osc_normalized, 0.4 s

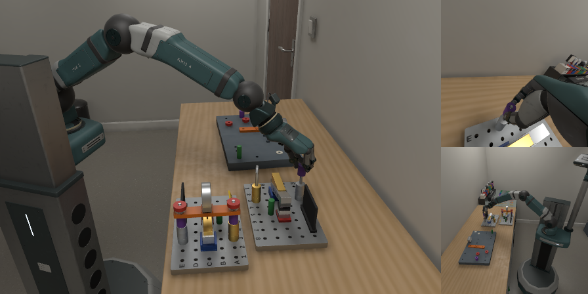R 52 -754 124, 29 -17 -94, -44 -90 2, 7, tips 15 32 124, 16 62 125, 7 45 63. Base. Camera -759 -789 596, 84 27 -46, 29 -96 -2

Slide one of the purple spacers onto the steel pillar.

[-0.001, 0.003, -0.058, 0.000, 0.000, 0.000, 1.00, 0.000, 0.000, 0.000, 0.000, 0.000, 0.000, 0.000, 0.000, 0.000, 0.000, 0.000, 0.000]
